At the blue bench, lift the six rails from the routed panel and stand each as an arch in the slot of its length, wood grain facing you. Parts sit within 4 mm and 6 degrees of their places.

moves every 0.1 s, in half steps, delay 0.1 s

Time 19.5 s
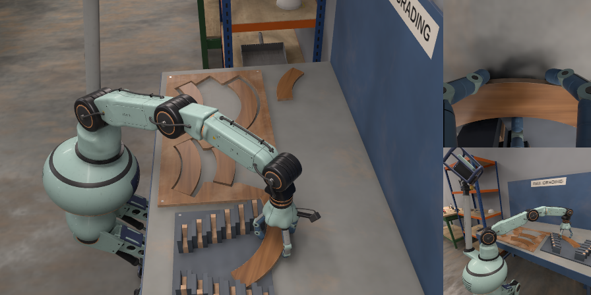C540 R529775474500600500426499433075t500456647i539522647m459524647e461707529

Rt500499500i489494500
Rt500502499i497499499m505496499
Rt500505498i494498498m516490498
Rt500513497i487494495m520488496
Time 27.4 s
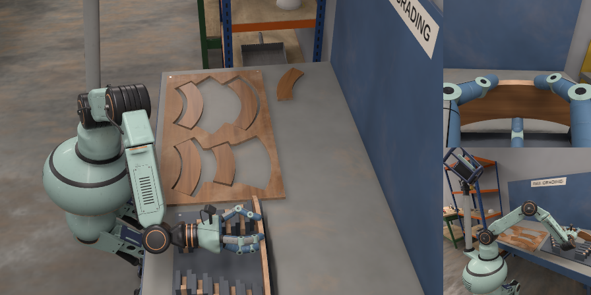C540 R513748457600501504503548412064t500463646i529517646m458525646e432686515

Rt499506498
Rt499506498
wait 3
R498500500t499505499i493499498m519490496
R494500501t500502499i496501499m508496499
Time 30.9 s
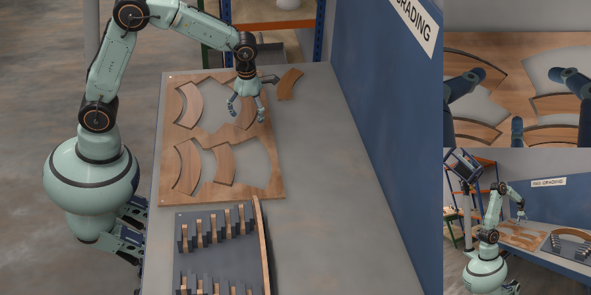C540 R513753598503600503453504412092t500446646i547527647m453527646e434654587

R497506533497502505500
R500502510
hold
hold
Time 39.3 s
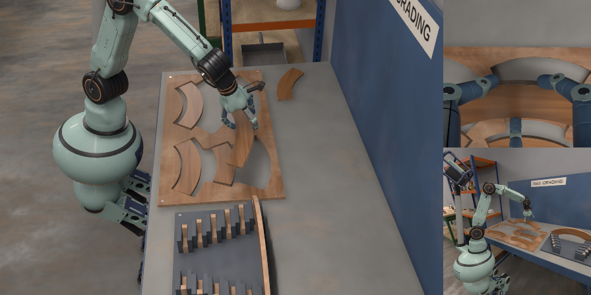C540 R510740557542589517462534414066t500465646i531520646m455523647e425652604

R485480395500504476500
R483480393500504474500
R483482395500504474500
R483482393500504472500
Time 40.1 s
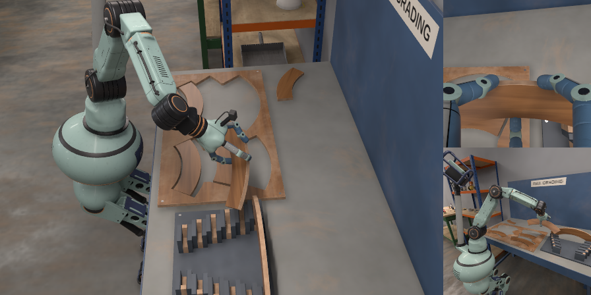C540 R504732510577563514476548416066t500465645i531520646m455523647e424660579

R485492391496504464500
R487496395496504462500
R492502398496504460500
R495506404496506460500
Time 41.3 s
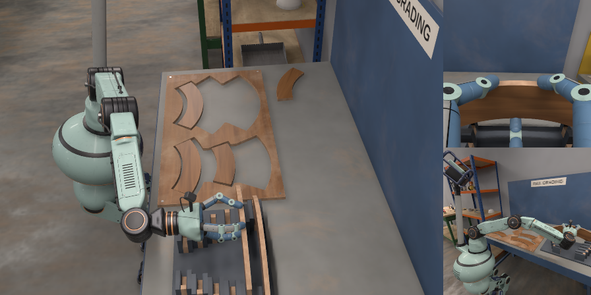C540 R502739457600502505503549413066t500465645i531521646m455523646e419712535

hold
Rt499505499i492501499m523489495
hold
hold
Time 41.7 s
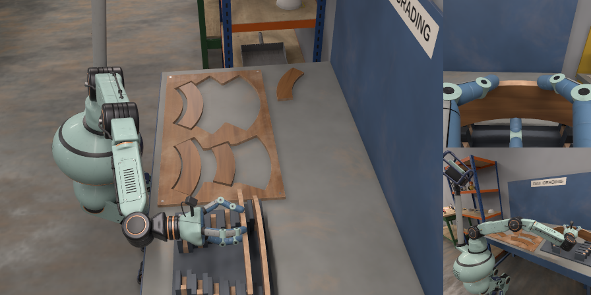C540 R503740457600502505503549413066t500465645i531521646m456524646e419713535

R502504500
R502508502
R502510502
R502510502500502500500
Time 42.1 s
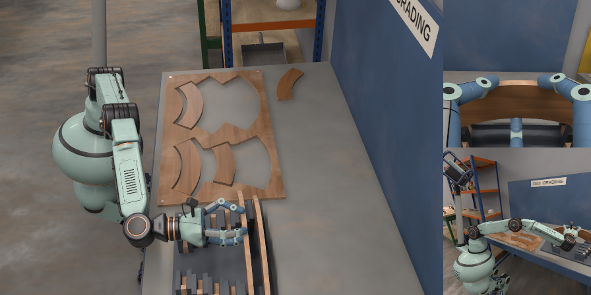C540 R503741457600502505503549413066t500465645i532521646m456524646e419714534

R502512500
R500510500
R500510500
R500510500
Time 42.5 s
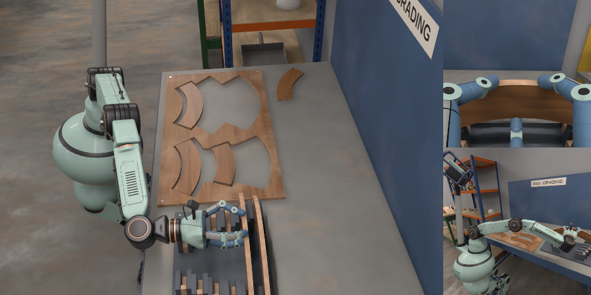C540 R503744457600502504502549413066t500465645i532521646m456524646e420714534

R500510500
R500510500
R500510500
R500510500
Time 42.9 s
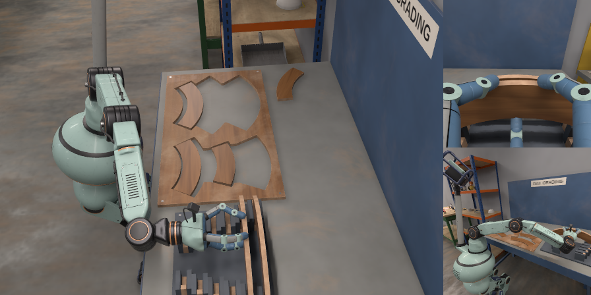C540 R503746457600502504502549413066t500465645i532520646m456524646e420716534

R500510500
R500510500
R500510500
R500510500
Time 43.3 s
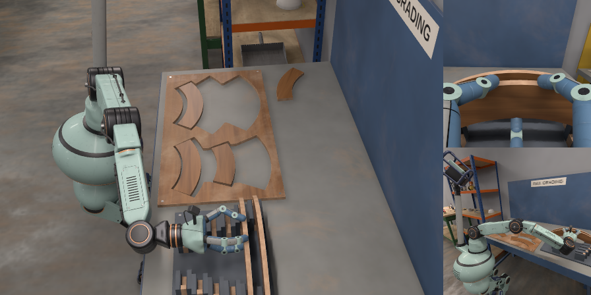C540 R503749457600502504502549413066t500465645i532520646m456524646e420717534

R500510500
R500510500
R500510500
R500510500
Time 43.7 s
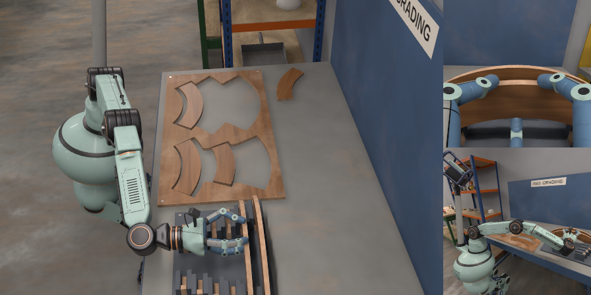C540 R503751457600501504502549413066t500465646i532519646m456524646e420719534

R500500500
Rt499506499i490503498m521487496
R500498498
hold
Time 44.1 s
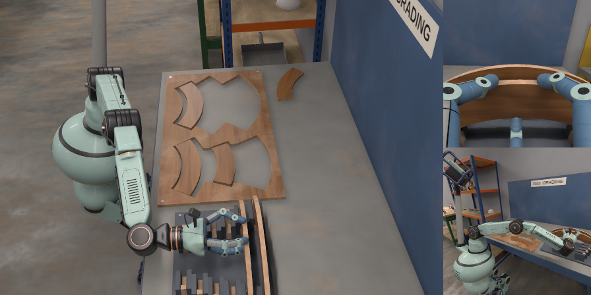C540 R503751457600502504502549413066t500464646i532519646m456523646e420718534

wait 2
R498500500t499504499i495501499m514492498
R494500499t500501500i499500500m503498500
R480498499t500498500i501501500m499501500
R464492500500500502500t500496500i503502500m497502500
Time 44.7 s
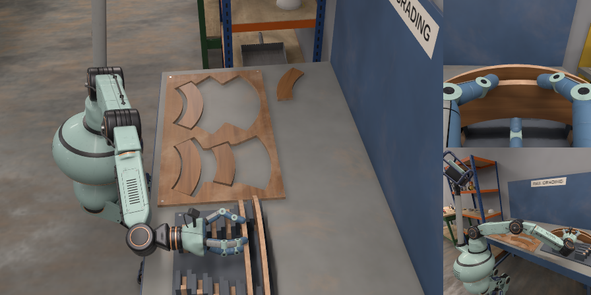C540 R502751457600502504503549413067t500464646i532519646m455524646e419717533

R452468502t500491500i508505500m495503500
R451446512503498508500t500484500i514507500m492506500
R463450548506494525500m496504500
R479468586511490541500t500491500i508504500m502501500
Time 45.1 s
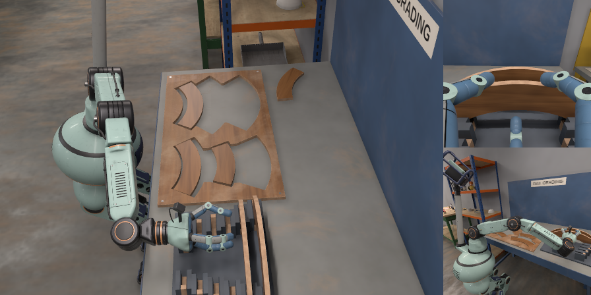C540 R492743459600507504500551414087t500452646i541524646m449528647e415701537

R491480607511492547500m505498500
R494488614510492549500
R496494614509494547500
R496498614507494545500
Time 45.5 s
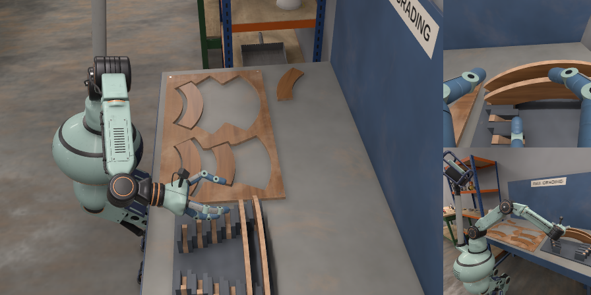C540 R489739485590542511485555418092t500446646i546527646m453527647e418675556

R496502614505496544500
R495502612505496542500
R493502612504496540500
R493504610504498538500
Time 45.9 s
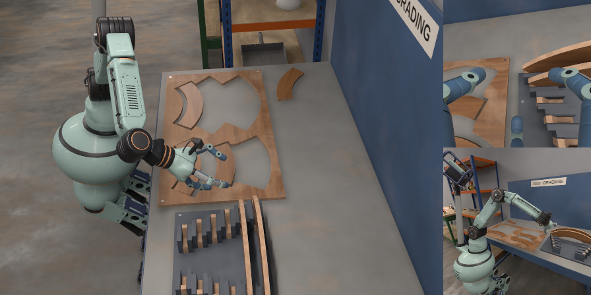C540 R487740510574566514470551419091t500446646i546527646m453527647e419659576

R493506612502498536500
R491506613500498536500
R489506611499498535500
R489508611499498533500
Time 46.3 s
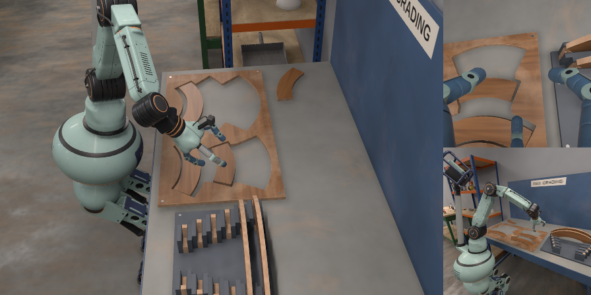C540 R485742531557581515460543419091t500446646i546527646m453527647e418650597

R489508609498498529500
R489508611498500527500
R487510611498500527500
R485510610498498525500
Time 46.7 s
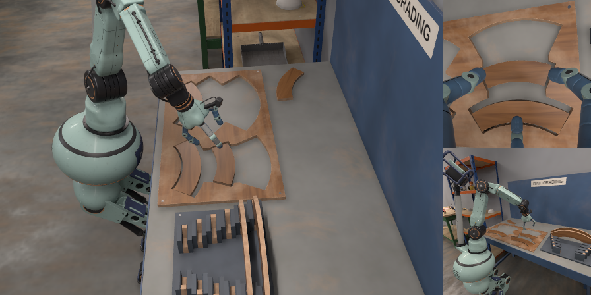C540 R481744556538591513452532418091t500446646i546527646m453527647e412646614

R483510608498496523500
R483512608497496521500
R480512606497498519500
R479512609497498517500
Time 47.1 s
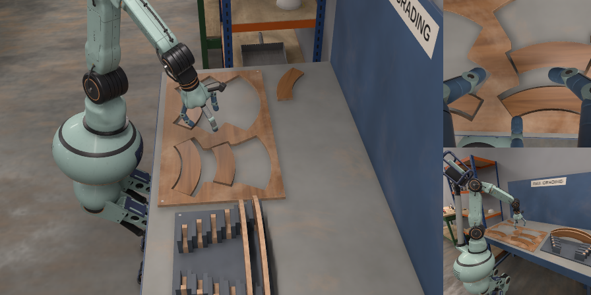C540 R477746580523597510449520416091t500446646i546527646m453527647e402644624

R477512609497496517500
R477514609496496515500
R476514605498496512500
R474514607498496512500
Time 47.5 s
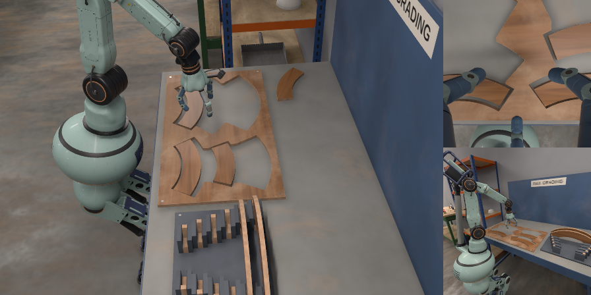C540 R472749604511599506450511414091t500446646i546527646m453527647e392643625

R474514607498496511500
R474514605498496511500
R472512602497496509500
R473512597499496508500
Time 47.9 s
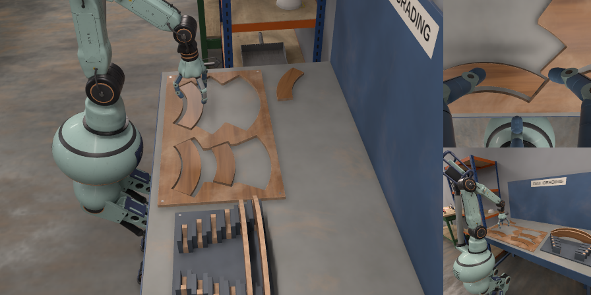C540 R464752630503600501452502412091t500446646i546527646m453527647e389643619

R476510581499498506500
R481508562501498504500
R489506534
R498502511502500502500
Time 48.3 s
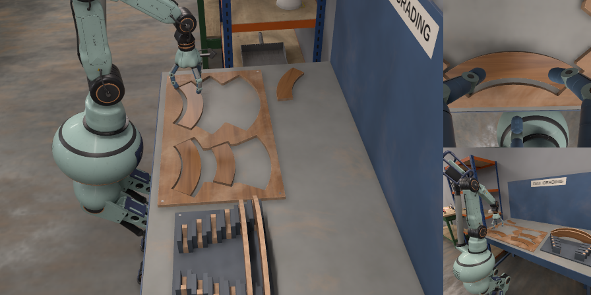C540 R460754643500600500454500411091t500446646i546527646m453527647e392643616

hold
hold
R512526500500498500500
R524554500
